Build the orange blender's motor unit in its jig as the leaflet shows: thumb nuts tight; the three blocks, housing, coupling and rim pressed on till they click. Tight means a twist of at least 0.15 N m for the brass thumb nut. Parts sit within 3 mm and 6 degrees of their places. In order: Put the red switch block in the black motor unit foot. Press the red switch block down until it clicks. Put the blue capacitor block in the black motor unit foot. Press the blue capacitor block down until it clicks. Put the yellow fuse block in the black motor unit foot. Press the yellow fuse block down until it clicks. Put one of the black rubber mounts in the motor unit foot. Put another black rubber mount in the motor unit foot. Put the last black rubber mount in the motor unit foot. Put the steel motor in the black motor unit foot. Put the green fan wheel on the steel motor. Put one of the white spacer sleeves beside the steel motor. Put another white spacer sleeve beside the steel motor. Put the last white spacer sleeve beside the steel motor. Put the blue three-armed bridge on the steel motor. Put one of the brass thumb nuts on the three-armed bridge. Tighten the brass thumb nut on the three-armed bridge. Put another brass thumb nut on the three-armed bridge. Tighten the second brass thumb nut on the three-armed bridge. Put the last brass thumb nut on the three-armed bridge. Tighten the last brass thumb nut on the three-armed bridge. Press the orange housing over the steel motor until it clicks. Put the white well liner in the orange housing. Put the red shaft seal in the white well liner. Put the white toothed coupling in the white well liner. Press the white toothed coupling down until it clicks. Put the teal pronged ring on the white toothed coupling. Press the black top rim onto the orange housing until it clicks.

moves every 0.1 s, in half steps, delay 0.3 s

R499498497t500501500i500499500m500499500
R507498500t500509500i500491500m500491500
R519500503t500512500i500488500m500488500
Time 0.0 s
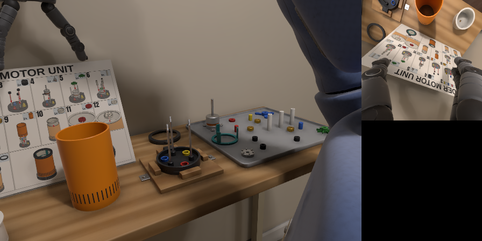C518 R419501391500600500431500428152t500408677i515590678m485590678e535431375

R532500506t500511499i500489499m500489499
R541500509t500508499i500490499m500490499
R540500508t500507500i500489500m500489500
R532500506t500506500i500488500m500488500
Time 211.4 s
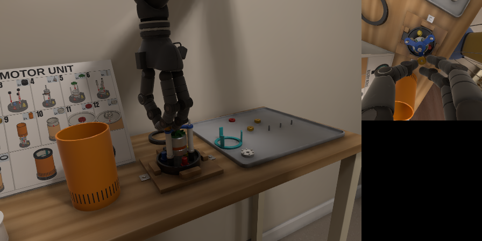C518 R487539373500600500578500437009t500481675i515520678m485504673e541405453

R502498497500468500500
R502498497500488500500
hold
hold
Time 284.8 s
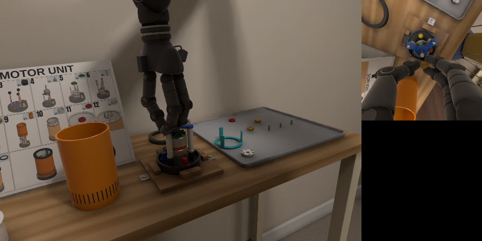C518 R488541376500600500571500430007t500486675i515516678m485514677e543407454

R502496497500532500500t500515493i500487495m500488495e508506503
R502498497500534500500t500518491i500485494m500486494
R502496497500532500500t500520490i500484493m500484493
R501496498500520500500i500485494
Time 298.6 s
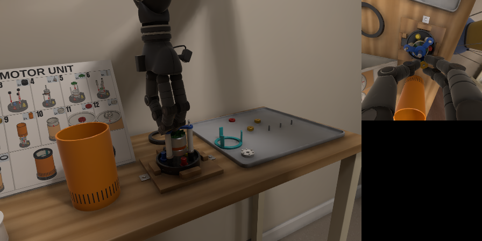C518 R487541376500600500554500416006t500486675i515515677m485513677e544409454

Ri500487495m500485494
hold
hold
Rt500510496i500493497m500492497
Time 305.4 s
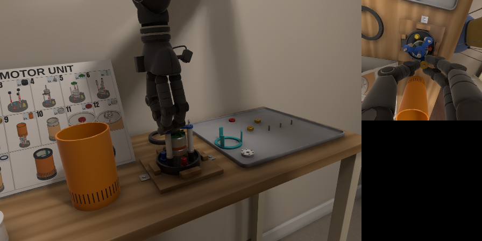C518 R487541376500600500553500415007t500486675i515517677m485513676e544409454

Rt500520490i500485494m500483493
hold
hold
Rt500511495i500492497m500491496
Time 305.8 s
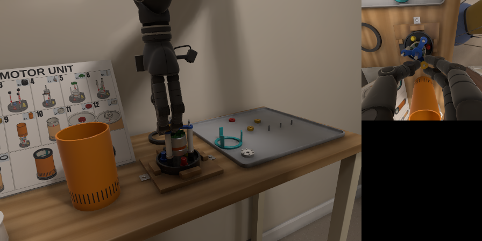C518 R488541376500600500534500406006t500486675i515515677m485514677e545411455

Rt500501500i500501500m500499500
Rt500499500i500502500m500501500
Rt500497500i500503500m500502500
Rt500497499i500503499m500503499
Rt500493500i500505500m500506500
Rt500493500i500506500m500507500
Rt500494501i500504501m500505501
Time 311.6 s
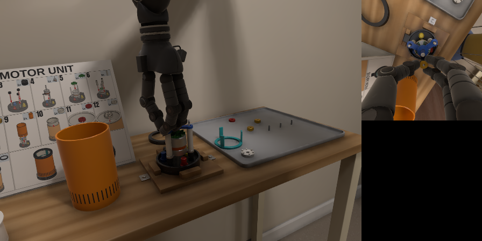C518 R487541375500600500572500430007t500485675i515516678m485513677e543407454

R501496498500540500500m500492497
R501496498500542500500t500515493i500486495m500489496e506506502
R501496498502532501500t500517492i500485494m500486494
R500496497500514500500t500520490i500485493m500483492
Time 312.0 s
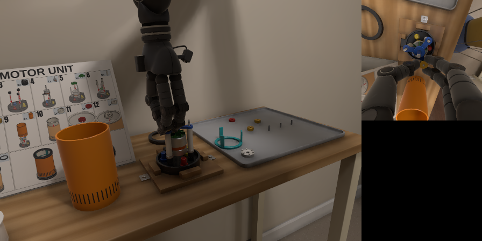C518 R488541376500600500550500414006t500485675i515515677m485512677e544410455

R500498497501504498500
Ri500485494m500482492
hold
Rt500511496i500492497m500491497
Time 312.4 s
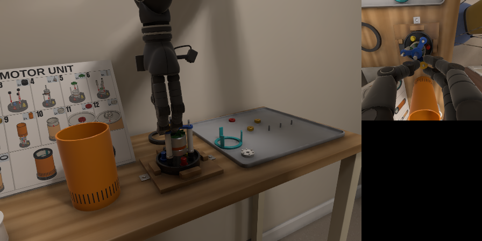C518 R488541376500600500534500406006t500485675i515513677m485514677e545410455

Rt500501500i500500499m500500501
Rt500499500i500501500m500501500
Rt500497500i500503500m500502500
R498498496t500496499i500503499m500503499
Rt500493500i500507500m500507500
Rt500494501i500508500m500508500
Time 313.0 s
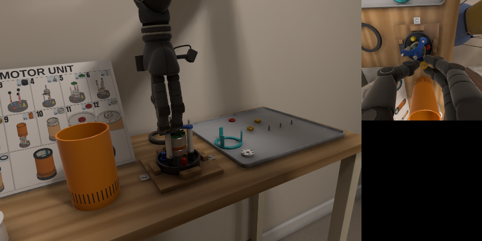C518 R488541376500600500534500406009t500484676i515515677m485515678e545410455

Ri500507500m500506500
Rt500498501i500503500m500502500
hold
R500498497500486500500
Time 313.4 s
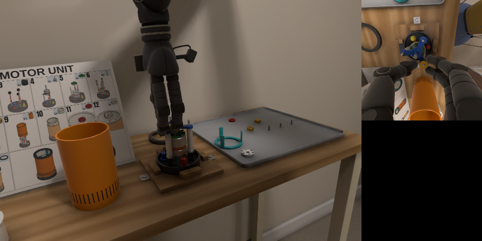C518 R488541376500600500533500406021t500478675i515521677m485521678e544410455

R500498497500460500500t500499500
R498498496500444500500
R498498496500440500500e498488499
R499498494500454500500t500508500i500493500m500492500
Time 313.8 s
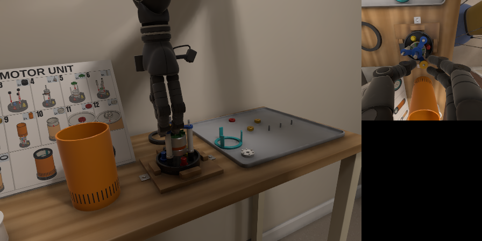C518 R488541376500600500537500407026t500476676i515524677m485523678e544410455

R499496494500478500500t500510500i500490500m500490500
Rt500502500i500499500m500499500
Rt500508497i500494498m500494498
Rt500515493i500488495m500489495
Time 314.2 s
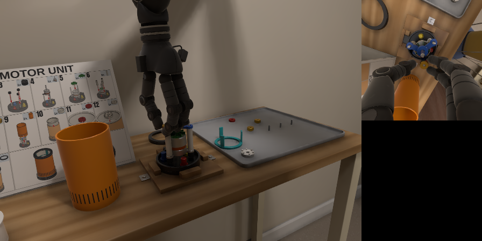C518 R487541376500600501571500430024t500477676i515523677m485522678e543408454

Rt500522490i500482494m500482493
Rt500514494i500487496m500488496
Ri500488496m500490497
R501498498500510500500
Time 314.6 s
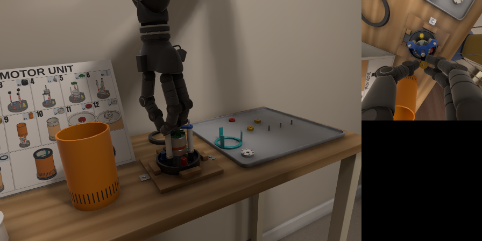C518 R487541376500600500573500431009t500485675i515518677m485515677e543408454

R501498498500526500500
R501498498500538500500
R503498500500540500500e509508504
R503498500502540501500
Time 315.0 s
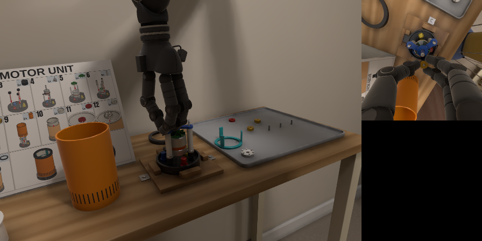C518 R487541376500600500568500427007t500486675i515517677m485514677e543408454

R502498497502542501500
R500498497500532500500t500515494i500488496m500488495
R500498497500514500500t500517492i500488495m500485494
Rt500520491i500487495m500483493
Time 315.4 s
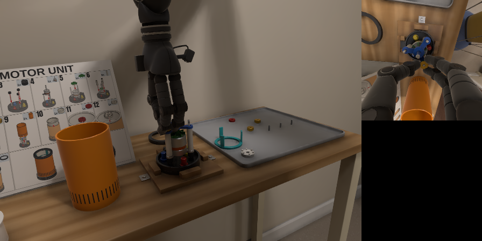C518 R488541376500600500543500410006t500486675i515515677m485514677e544409455

Rt500521490i500486494m500482492
hold
Rt500510495i500493497m500491496
Rt500499500i500499500m500500501
Rt500498500i500501500m500501500
Rt500498500i500503500m500502500
Rt500497500i500504500m500503500
Rt500494500i500507500m500506500
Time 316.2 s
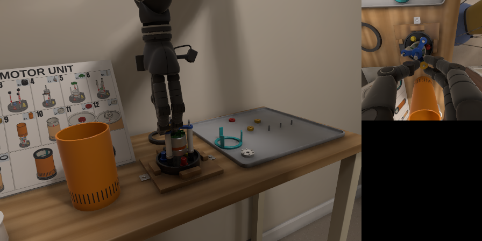C518 R488541376500600500534500406008t500485675i515514677m485516678e545411455

Rt500493501i500508501m500507500
Ri500508501m500505500
Rt500497501i500503501
hold
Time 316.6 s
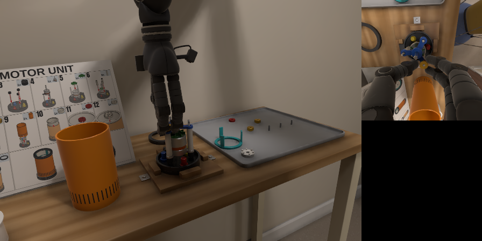C518 R488541376500600500534500406018t500480675i515520677m485520678e545411455

R500498497500486500500i500499500
R498498496500462500500t500499500i500499500
R498498496500446500500e495486496
R499498494500440500500
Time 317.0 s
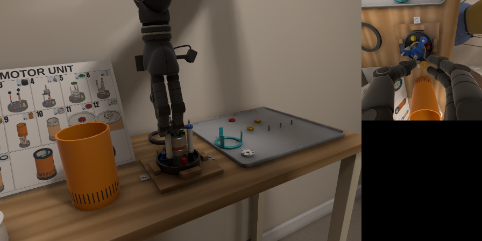C518 R488541376500600500535500406026t500476676i515524678m485524678e545411455

R499498494500452500500t500507500i500492500m500492500
R501498496500478500500t500502500i500498500m500499500
Rt500510497i500492498m500493498
Rt500505500i500495500m500495500
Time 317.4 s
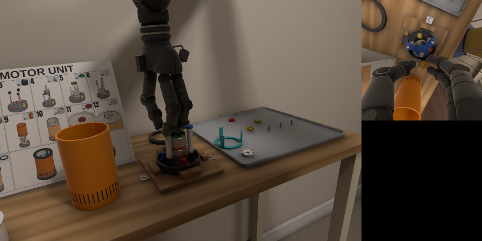C518 R487541376500600500569500427026t500475676i515524678m485524678e544408454

R500498497t500503501m500496501
Rt500496502i500502501m500498501
Rt500505498i500495498m500497498
Rt500515493i500488495m500490495
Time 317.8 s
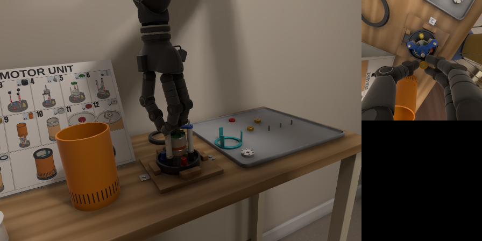C518 R487541376500600500573500431012t500483676i515518678m485517677e544408454

Rt500523488i500481492m500483492
hold
R500496497500510500500t500515493i500485494m500488495
R501496498500526500500t500513495i500487495m500490497
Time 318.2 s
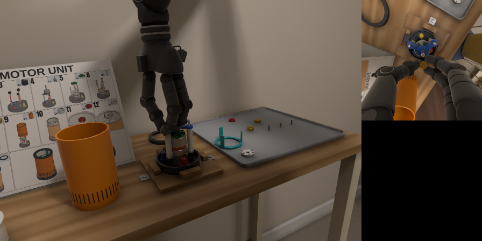C518 R487541376500600500572500431008t500485675i515516678m485515677e543408454

R501496498502536501500
R501496498502540501500
R501496498500542500500e506506502
R501496498501542498500t500516493i500487495m500488495
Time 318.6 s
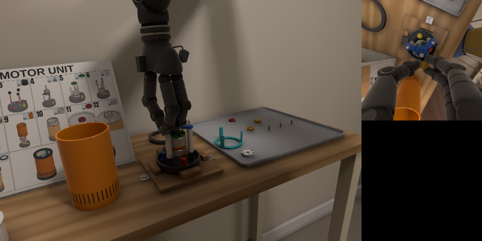C518 R487541376500600500563500422007t500486675i515516677m485515677e544409455

R500496497501532498500t500518491i500486494m500485493
Rt500520490i500485493m500483492
Ri500486494
Rt500521490i500485494m500482493
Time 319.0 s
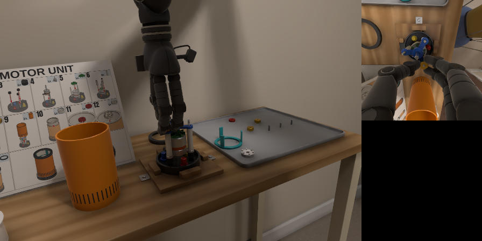C518 R488541376500600500537500407006t500486675i515513677m485515677e545410455

hold
Rt500511495i500492497m500491496
Rt500499500i500500499m500499500
Rt500498500i500502500m500501500
Rt500497500i500503500m500502500
R498498496t500497500i500504500m500503500
Rt500494500i500507500m500506500
Rt500494500i500508500m500507500
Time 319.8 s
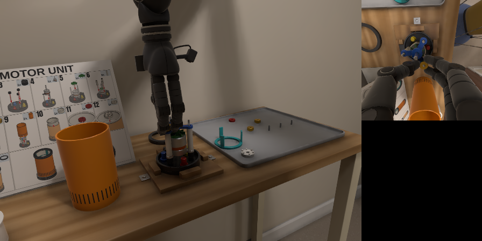C518 R488541376501600500534500406009t500484675i515514677m485517678e545410455

Rt500495501i500507501m500504500
Rt500497501i500504501
Rt500498501i500501501
R500498497502488501500i500499500
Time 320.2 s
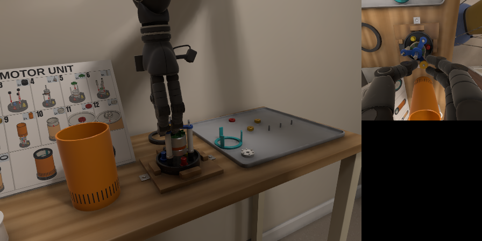C518 R488541376501600500534500406020t500479675i515521677m485522678e545410455

R500498497500464500500
R498498496500448500500
R498498496500444500500e497484498
R499496494500458500500t500505500i500495500m500496500
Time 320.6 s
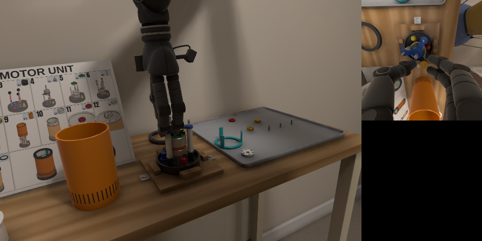C518 R488541376500600500537500407026t500476676i515524678m485524678e544410455

R499496494500480500500
Rt500505500i500495500
Rt500505500i500495500m500496500
Rt500505500i500495500m500496500
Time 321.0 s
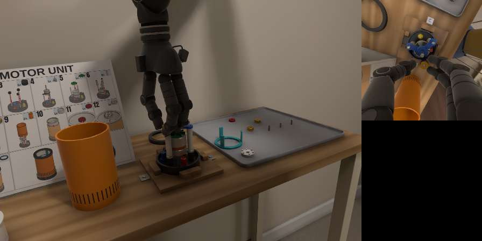C518 R487541376500600500568500427024t500476677i515523678m485523678e543407454

Rt500505500i500501500
R500498497t500505500i500501499m500496500
Rt500499500m500500501
Rt500510496i500489497m500493498
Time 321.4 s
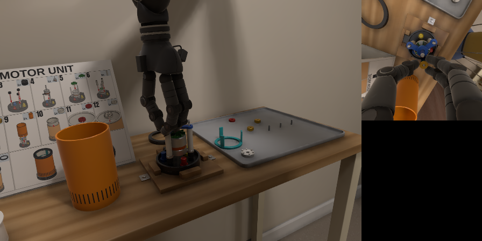C518 R487541376500600500570500429013t500483677i515518678m485518678e543407454

Rt500520490i500481494m500485494
Rm500485493
Rt500521490i500482494m500485494
R501496498500512500500t500521490i500482493m500486494
R501496498500534500500m500486494
R502498497502550501500t500522489i500481492m500485494
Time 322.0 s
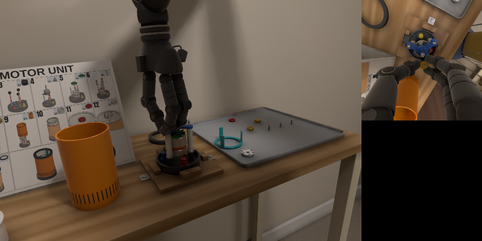C518 R487541376500600500570500429007t500486676i515517678m485515677e543407454

R504498498502554501500
R501496498500542500500t500523488i500481492m500484494
R500496497500520500500t500526486i500480492m500481492
Rt500527485i500480491m500479490
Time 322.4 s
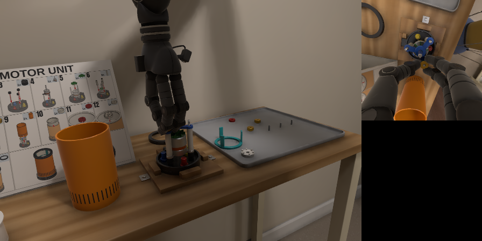C518 R487541376500600500557500418006t500487676i515516678m485514677e544409455

hold
hold
Rt500514494i500490496m500489496
Rt500500501i500499500m500500501
Rt500498500i500501500m500501500
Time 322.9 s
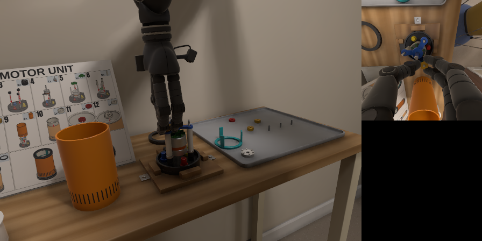C518 R488541376500600500536500407005t500487676i515514677m485515677e545411455

Rt500498500i500503500m500502500
Rt500497499i500504499m500503499
Rt500492500i500508500m500508500
Rt500491500i500509500m500509500
Ri500508500m500506500
Rt500497500i500503500m500501500
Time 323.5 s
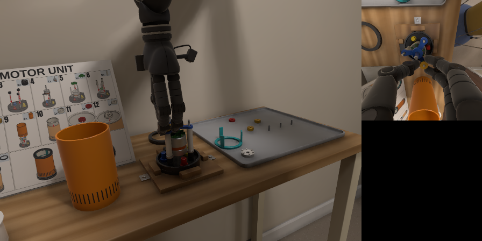C518 R488541376500600500535500406011t500483677i515517678m485518678e545411455

Ri500499500
R501498496500488500500
R501498496500466500500e500488500
R498498496500450500500
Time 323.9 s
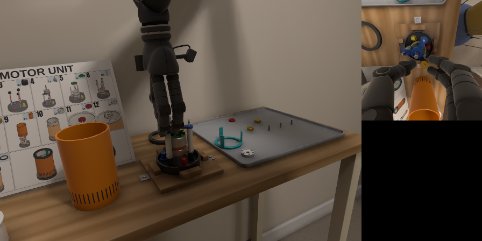C518 R487540376500600500535500406028t500475677i515525678m485525678e545411455

R498498496500446500500
R500498497500460500500t500505500i500496500m500496500
R500498497500482500500
Rt500505500i500496500m500496500
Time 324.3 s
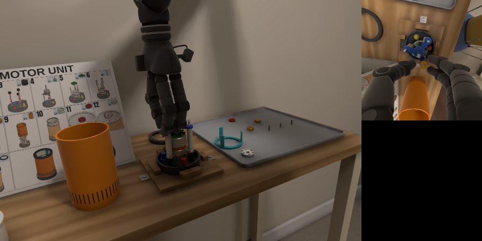C518 R487540376500600500556500417027t500475677i515524678m485524678e544409454

Rt500505500i500496500m500496500
Rt500505500i500496500m500496500
Rt500505500i500496500m500496500
Rt500505500i500501500m500496500
